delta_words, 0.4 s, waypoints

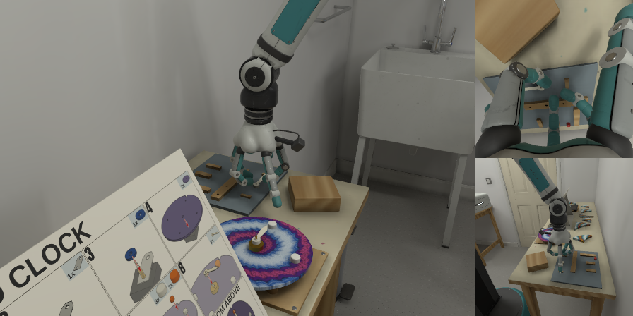R 47 486 884, 0 100 0, -100 0 -1, 23, tips 0 -20 133, 112 -36 130, 11 16 133, -12 16 132, -113 -37 129. Base. Camera 524, 0 43 90, 100 -1 0

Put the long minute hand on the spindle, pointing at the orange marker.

R right 1 down 7 away 31 cw 17t500500500i502499497m500500500r500500500l500500500 B500500500
